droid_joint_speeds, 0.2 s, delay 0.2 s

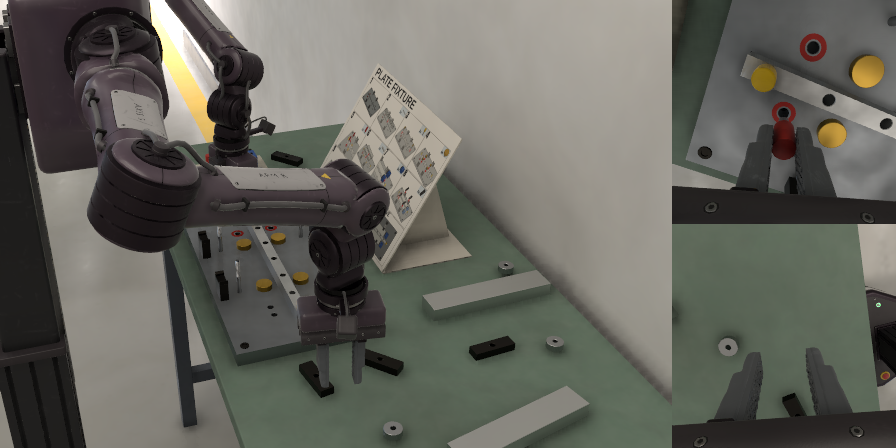R joints 95 97 -118 121 -71 -12 -149, 297 -412 167, 0 0 -100, -99 17 0, 34. L joints 75 61 -116 122 -58 -26 -17, 302 232 91, 0 0 -100, 31 -95 0, 17. Torso joints 918. Base. Camera -20 -1312 963, 28 82 -50, 95 -33 0

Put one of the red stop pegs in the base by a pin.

[0.00, 0.00, 0.00, 0.00, 0.00, 0.00, 0.00, 0.69, -0.09, -0.04, -0.02, -0.11, 0.12, -0.03, -0.09, 1.00, 0.000, 0.000, 0.000, 0.00]
